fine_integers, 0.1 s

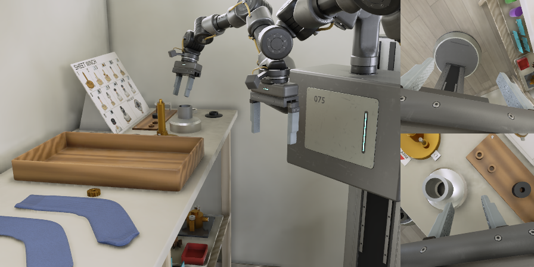R 91 -790 127, 38 10 -92, 24 -97 0, 49. L 313 -43 169, 0 0 -100, 0 -100 0, 110. Base. Camera 1045 721 468, -55 -79 -27, -82 57 -2
9097,-78963,12657,-30036,-3663,-6210,4863,31339,-4337,16874,-31414,-15,9,11000,0,0,0

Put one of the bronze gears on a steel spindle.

5203,-82672,10137,-30351,-3049,-5863,4863,31341,-4325,16875,-31411,-18,8,11000,1,0,-2
